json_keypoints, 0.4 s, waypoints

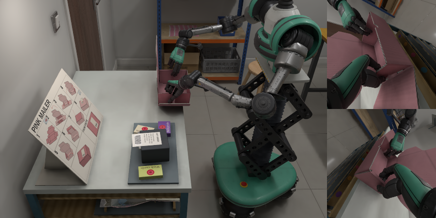R 515 -115 58, 38 2 -93, 6 100 5, 11, tips 15 38 123, 25 63 125, 7 63 124, -10 42 57, -22 41 52. L 539 107 26, 50 10 -86, -18 98 1, 0, tips 12 -37 124, 23 -49 125, 8 -49 122, -10 -43 56, -22 -42 51. Base. Camera 575 1402 901, 0 -81 -58, -100 0 0
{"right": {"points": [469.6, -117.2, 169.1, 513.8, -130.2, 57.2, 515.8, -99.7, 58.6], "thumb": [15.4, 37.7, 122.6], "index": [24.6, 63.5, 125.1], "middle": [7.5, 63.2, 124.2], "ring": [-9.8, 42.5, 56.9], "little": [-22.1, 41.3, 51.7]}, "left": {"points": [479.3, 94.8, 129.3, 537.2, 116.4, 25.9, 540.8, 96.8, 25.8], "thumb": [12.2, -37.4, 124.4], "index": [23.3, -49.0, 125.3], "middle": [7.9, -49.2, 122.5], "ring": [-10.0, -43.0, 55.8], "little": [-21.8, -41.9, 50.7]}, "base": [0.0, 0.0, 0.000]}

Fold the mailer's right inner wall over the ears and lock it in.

{"right": {"points": [478.6, -96.9, 168.2, 514.4, -124.0, 56.4, 515.6, -103.9, 53.8], "thumb": [21.1, 67.2, 107.8], "index": [21.4, 46.5, 118.9], "middle": [5.7, 47.3, 116.3], "ring": [-9.9, 42.6, 56.7], "little": [-21.8, 41.3, 51.6]}, "left": {"points": [480.7, 94.5, 126.8, 538.0, 116.3, 23.2, 541.6, 96.6, 23.0], "thumb": [17.2, -74.4, 105.4], "index": [17.4, -29.8, 115.5], "middle": [4.9, -36.4, 114.5], "ring": [-10.1, -43.2, 55.7], "little": [-21.3, -41.5, 51.0]}}
